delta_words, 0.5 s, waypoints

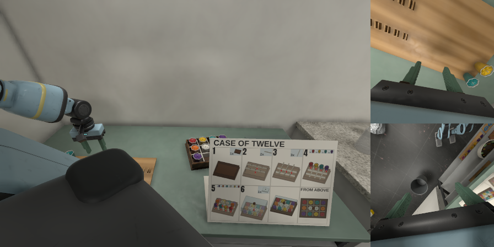R 426 349 -66, -2 100 0, -74 -1 67, 110. L -395 483 490, 1 100 0, -99 1 -13, 55. Base. Head 42 35. Camera 599, 0 57 82, 100 0 0

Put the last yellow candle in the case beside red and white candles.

R right 0 L left 184 down 16 near 29 ccw 17 B500500500
